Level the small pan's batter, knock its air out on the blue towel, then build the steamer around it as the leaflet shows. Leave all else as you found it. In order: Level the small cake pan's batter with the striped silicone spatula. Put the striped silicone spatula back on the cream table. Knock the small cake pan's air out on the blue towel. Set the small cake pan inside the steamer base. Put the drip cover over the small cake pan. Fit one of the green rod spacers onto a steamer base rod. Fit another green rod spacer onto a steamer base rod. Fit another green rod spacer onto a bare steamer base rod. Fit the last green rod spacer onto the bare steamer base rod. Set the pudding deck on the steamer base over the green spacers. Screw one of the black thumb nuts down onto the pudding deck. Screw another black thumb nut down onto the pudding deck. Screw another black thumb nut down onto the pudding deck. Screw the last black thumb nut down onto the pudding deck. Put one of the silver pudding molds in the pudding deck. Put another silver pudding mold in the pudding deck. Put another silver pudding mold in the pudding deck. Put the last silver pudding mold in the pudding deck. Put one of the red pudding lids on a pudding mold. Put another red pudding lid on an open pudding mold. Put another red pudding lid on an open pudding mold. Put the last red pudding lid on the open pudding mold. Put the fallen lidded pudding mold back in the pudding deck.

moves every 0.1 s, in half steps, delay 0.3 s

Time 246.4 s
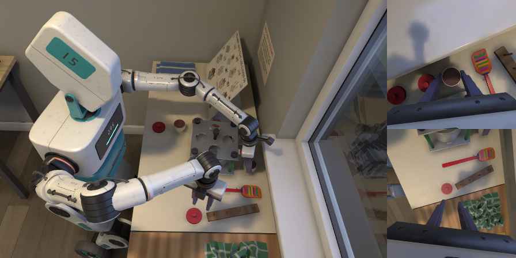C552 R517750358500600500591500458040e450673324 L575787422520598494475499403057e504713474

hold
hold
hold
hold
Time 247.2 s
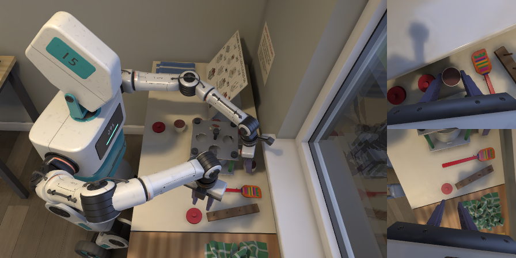C552 R517750358500600500591500458040e450673324 L575787422520598494475499403057e504713474

L482382511e491432516
L464388522
L440414537
L420440550
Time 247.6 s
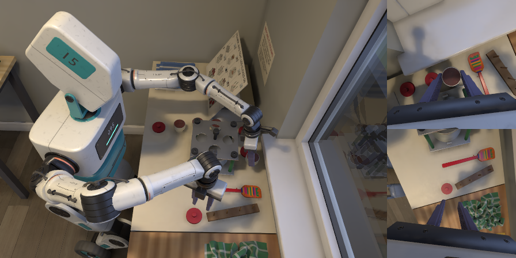C552 R517750358500600500591500458040e450673324 L575770422520598494475499403057e503705474

L409462556
L411476554e469480591
L434502537
L463526520
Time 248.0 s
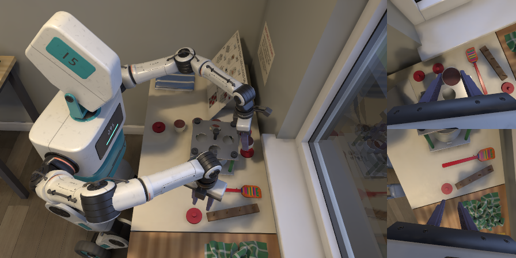C552 R517750358500600500591500458040e450673324 L563750430521598494475500403057e499694490

L486526506
L497510503501500501500
hold
hold
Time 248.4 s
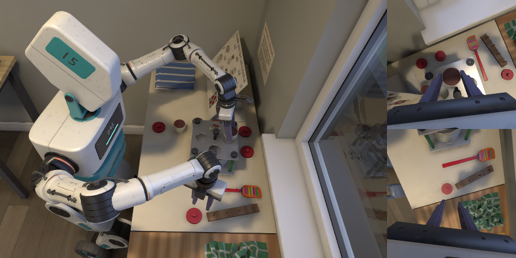C552 R516750358500600500591500458040e450673324 L548750438521598494475500403057e494692505

L500514500
L497526500500502503500
L497528500
L499522501
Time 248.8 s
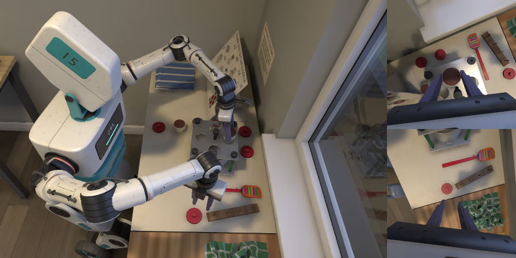C552 R517750358500600500591500458040e450673324 L548751438520598495475500403057e494693505

L499520501
L500520500499498501510
L499514499
hold
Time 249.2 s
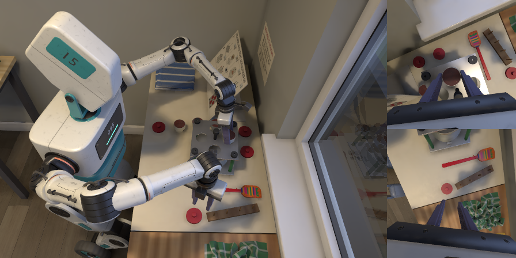C552 R517750358500600500591500458040e450673324 L548756438519598495474500403057e495695505

hold
hold
hold
hold
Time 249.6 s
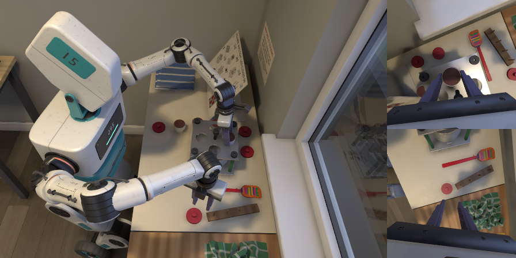C552 R517750358500600500591500458040e450673324 L548759438518598494475499403060e495697506

hold
L501474501
L500450506500498500500
L496446526500482503500
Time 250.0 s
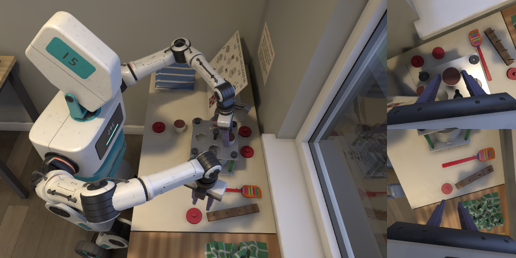C552 R517750358500600500591500458040e450673324 L548759438518598494475499403067e495697506

L490460550499464507500e483478522
L488484567498452509500
L486508576499448510500
L486520579498446511500
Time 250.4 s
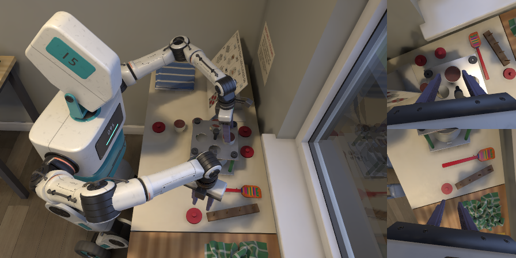C552 R516750358500600500591500458040e450673324 L547751441518598495480499402067e494694506

L486520576498446511500
L484522574498446511500
L484528574499446510500
L487546574499448510500e475518540
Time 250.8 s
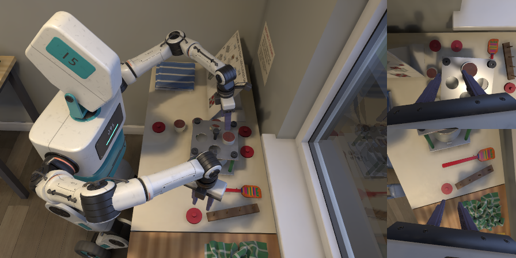C552 R517750358500600500591500458040e450673324 L545750454513599499513497401067e489694515

L488566570499450510500e479524535
L491584549499464507500e486532528
L493596529499478504500e491532519
L496582513
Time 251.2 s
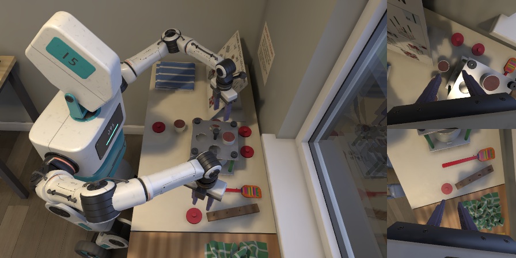C552 R517750358500600500591500458040e450673324 L541756471505600501552498414067e484698524

L499556504500498500500
L500528500
hold
hold
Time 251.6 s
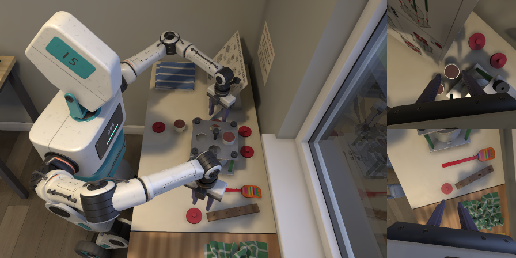C552 R517750358500600500591500458040e450673324 L539776480500600500571500429067e482704528

hold
hold
L501516499
L501532499
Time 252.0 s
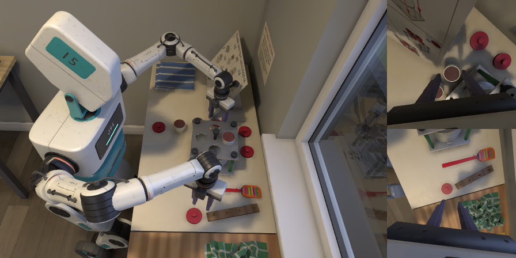C552 R517750358500600500591500458040e450673324 L539780480500600500571500429067e482706528

L501538499
L503534500
L501520501
hold
